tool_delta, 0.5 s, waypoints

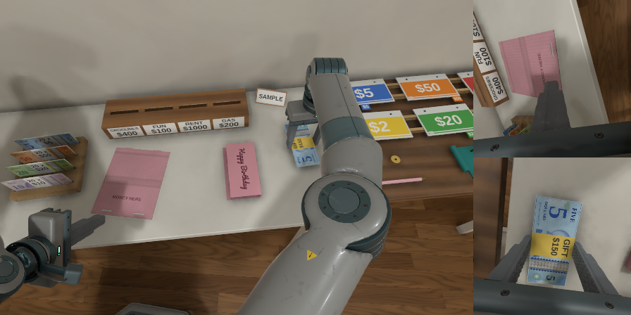R 183 663 434, 0 100 0, -99 0 -15, 69. L -339 605 182, 7 81 58, -9 59 -80, 0. Base. Camera 1487, -2 87 50, 100 2 0

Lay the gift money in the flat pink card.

R506533454500500511495 L500500500500500500501 B500500500
